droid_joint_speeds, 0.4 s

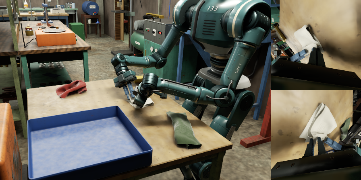R joints 20 18 -19 89 64 -92 160, 436 -95 28, -8 67 -74, -67 52 54, 13. L joints 21 5 -25 87 53 -88 167, 430 -12 28, -8 -67 -74, 66 52 -54, 3. Torso joints 435. Base. Camera 873 958 518, -37 -85 -37, -92 40 2

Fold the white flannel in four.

[0.00, 0.00, 0.00, 0.00, 0.00, 0.00, 0.00, 0.84, 0.00, 0.00, 0.00, 0.00, 0.00, 0.00, 0.00, 0.83, 0.000, 0.000, 0.000, 0.000]
